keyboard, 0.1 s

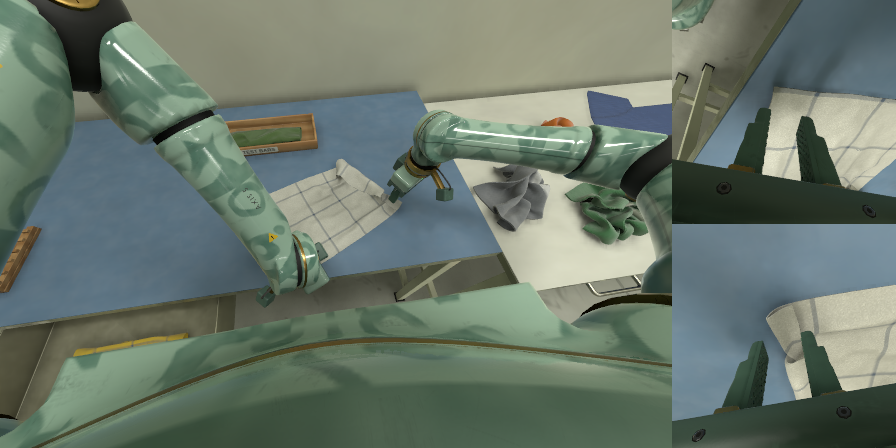R 166 485 350, -9 99 11, -74 0 -67, 32. L -57 501 170, 4 94 33, -53 -26 81, 25. Base. Camera 1402, 0 88 47, 100 0 0

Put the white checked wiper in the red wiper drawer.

R> d1 r5 w1 L> r3
